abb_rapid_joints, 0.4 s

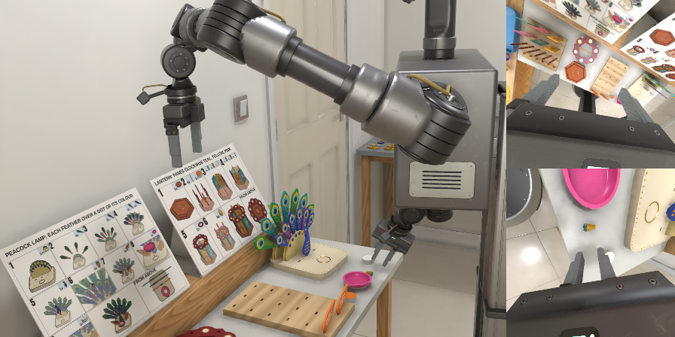R joints -9 50 -88 124 83 -59 -68, 185 -347 786, 40 -18 -90, 89 -15 43, 26. L joints 120 7 -111 73 -84 34 152, 584 113 1245, 0 0 -100, 0 -100 0, 110. Torso joints 856. Base. Camera 100 1225 1571, 27 -92 -29, -96 -27 -6
T_ROB_R: MoveAbsJ [-8.5,50.2,-88.0,124.3,82.8,-58.7,-68.1], vmax, fine, tool0;
T_ROB_R: g_MoveTo 25.6;
T_ROB_L: MoveAbsJ [120.2,7.1,-111.0,73.0,-83.6,33.5,152.1], vmax, fine, tool0;
T_ROB_L: g_MoveTo 110.0;
Set_torso [855.7];
Set_base [0.0,0.0,0.0];

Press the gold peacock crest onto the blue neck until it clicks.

T_ROB_R: MoveAbsJ [-21.5,42.9,-72.4,121.6,83.0,-47.6,-97.2], vmax, fine, tool0;
T_ROB_L: MoveAbsJ [120.3,7.1,-110.9,73.1,-83.6,33.5,152.2], vmax, fine, tool0;
